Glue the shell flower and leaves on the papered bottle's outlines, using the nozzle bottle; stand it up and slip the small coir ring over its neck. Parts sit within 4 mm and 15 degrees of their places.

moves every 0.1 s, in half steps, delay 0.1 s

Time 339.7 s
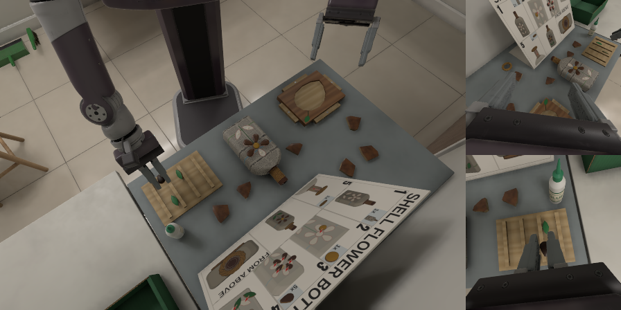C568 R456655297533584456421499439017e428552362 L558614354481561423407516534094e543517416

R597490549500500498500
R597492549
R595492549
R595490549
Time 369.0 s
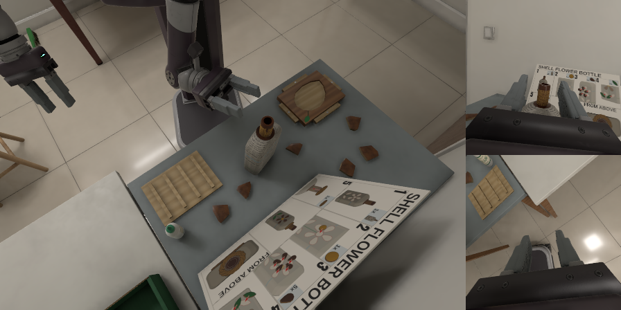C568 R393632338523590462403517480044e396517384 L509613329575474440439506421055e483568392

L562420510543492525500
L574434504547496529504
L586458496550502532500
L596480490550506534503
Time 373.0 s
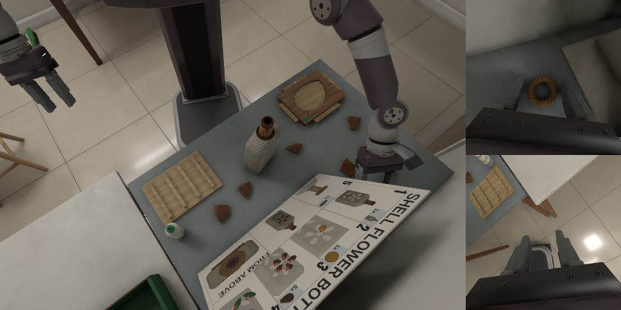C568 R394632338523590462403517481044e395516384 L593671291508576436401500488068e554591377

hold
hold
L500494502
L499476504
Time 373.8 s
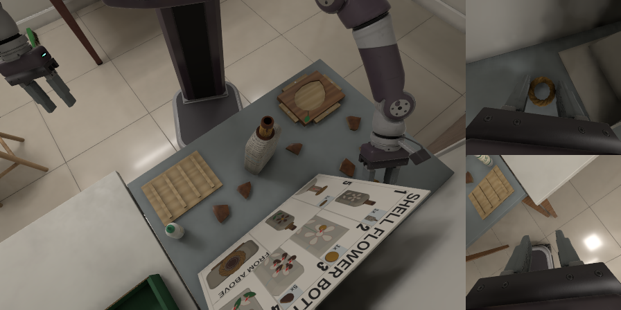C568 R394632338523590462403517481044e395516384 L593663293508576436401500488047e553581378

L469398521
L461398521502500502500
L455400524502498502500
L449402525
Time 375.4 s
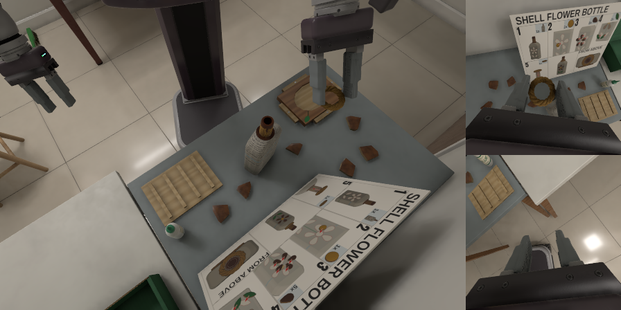C568 R394632338523590462403517481044e395516383 L542595317516576437403500476047e520505404

L406528544502494500500
L416546541500496500500
L425552537500498502500
L444546528500498502500
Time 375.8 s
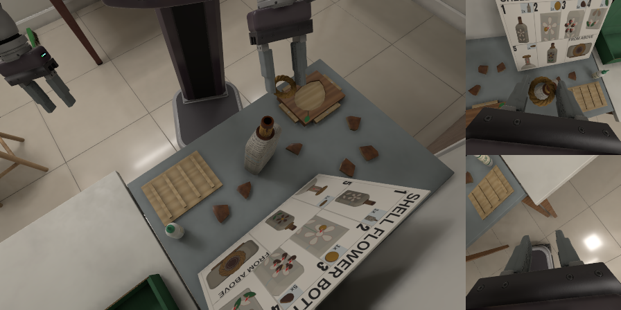C568 R394632338523590462403517481044e395516383 L522600325519576438404501472047e511502405

L465534518
L483518509
hold
hold
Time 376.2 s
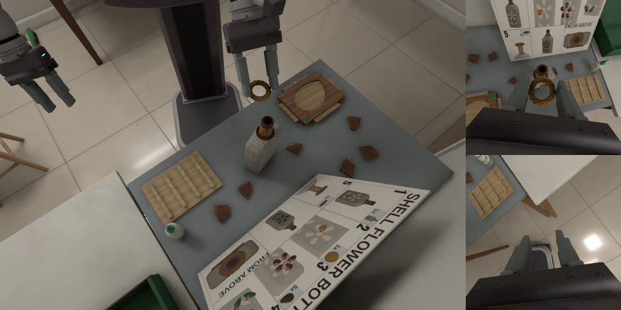C568 R394632338523590462403517481044e395516383 L514608329519576438404501471047e507506403

hold
L508502487
L515506467
L521510454
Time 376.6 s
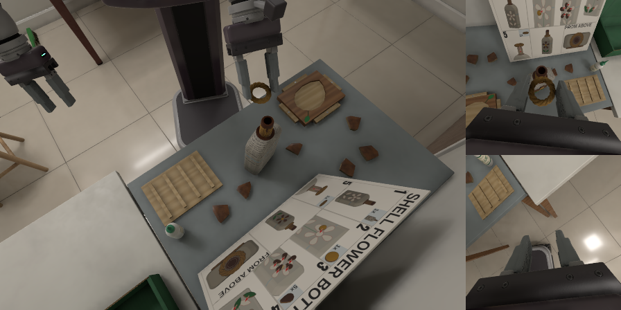C568 R394632339523590462403517481044e395516383 L514608327519576438404500471047e507506402

L522510450
L518514461
L510520478
L505522493
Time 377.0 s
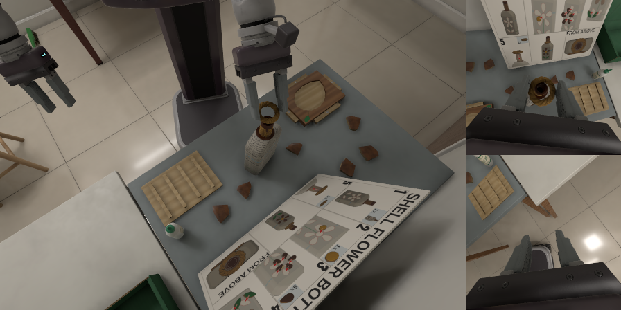C568 R394632338523590462403517481044e395516384 L518612317519577439404500471047e509510394

L502520500
L500518502
L500516502
L500516502
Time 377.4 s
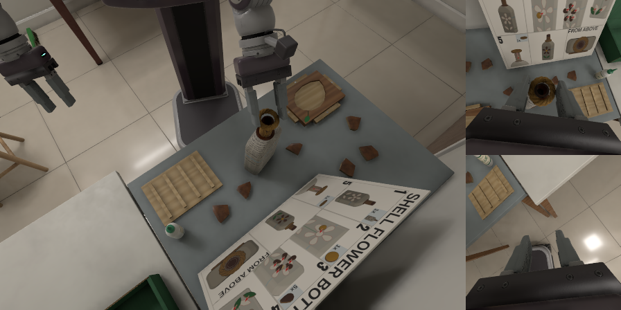C568 R394632338523590462403517481044e395516384 L518616317519576438404500471047e509514392

L501516504
L501522504
L501524504
L501526504
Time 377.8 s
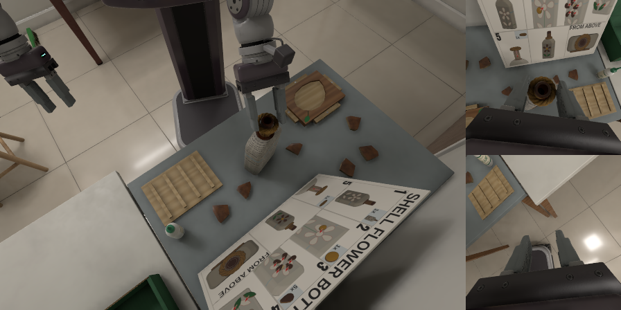C568 R394632338523590462403517481044e395516383 L518620317519576438404500471049e509517390

L500526502
L503526504
L501522504
L501512504500500500504
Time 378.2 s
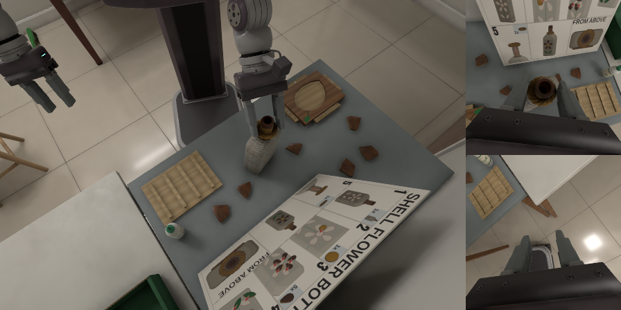C568 R394632338523590462403517481044e395516383 L519626317519576438404500471051e509522388

hold
hold
hold
hold
L500498502500500500519
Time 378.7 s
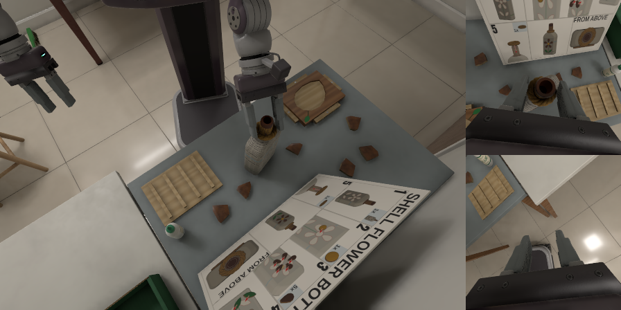C568 R394632338523590462403517481044e395516384 L518627317519576438404501471051e509523387

hold
hold
hold
L500496512
L493488530
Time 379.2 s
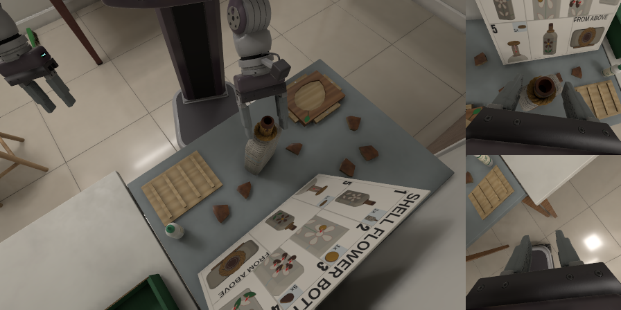C568 R394632338523590462403517481044e395516383 L518627317519576438404501471070e509523387

L486480549
L483476566
L479474579
L475474583e486462551
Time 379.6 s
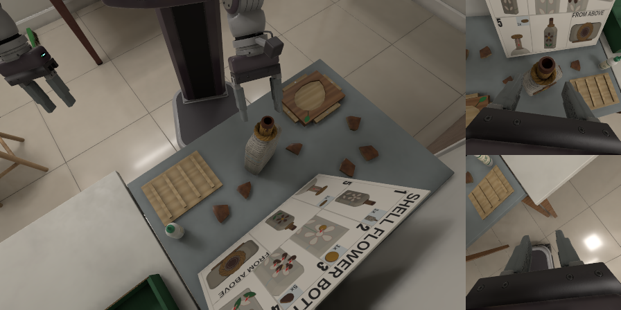C568 R394632338523590462403517481044e395516384 L515623328519576438404500471070e507518394

L478480577e487470545
L484488560e490480536
L491494540e494490523
Le497496509
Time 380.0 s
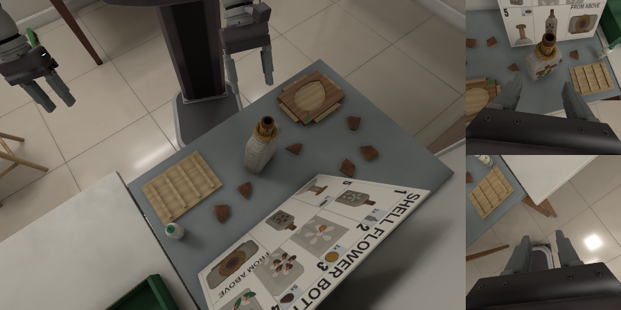C568 R394632339523590462403517481044e395516383 L511620342519576438404501471070e505512404

hold
hold
hold
hold
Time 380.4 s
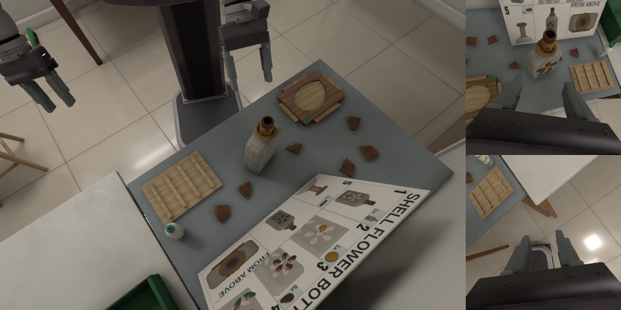C568 R394632338523590462403517481044e395516383 L510620343519576438404501471070e505511405

hold
hold
hold
hold
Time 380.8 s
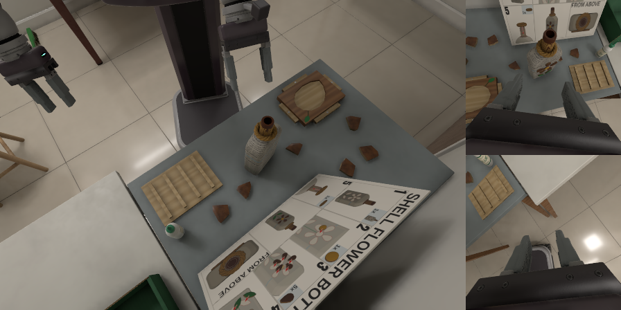C568 R394632338523590462403517481044e395516383 L510619343519576438404501471070e505511405

hold
hold
hold
hold
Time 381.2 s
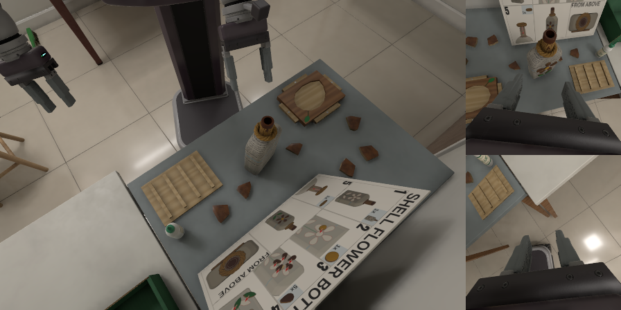C568 R394632338523590462403517481044e395516383 L510619343519576438404501471070e505511405

done
